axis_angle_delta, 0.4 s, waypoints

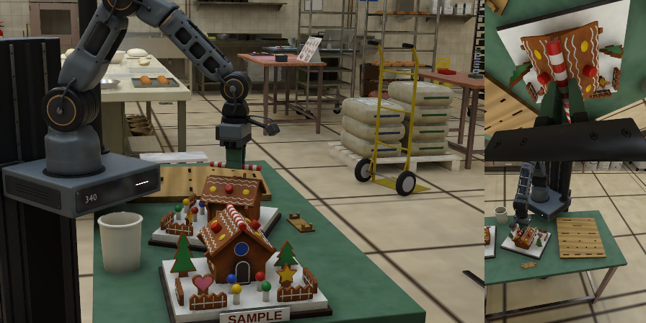R 436 196 181, 1 0 -100, 34 -94 0, 13. Base. Camera 1330 -979 559, -58 78 -25, 80 60 1

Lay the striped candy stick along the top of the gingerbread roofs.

position: -0.1 -0.3 -1.2; rotation: 0.15 0.23 0.96 1.0; gripper: 0.9
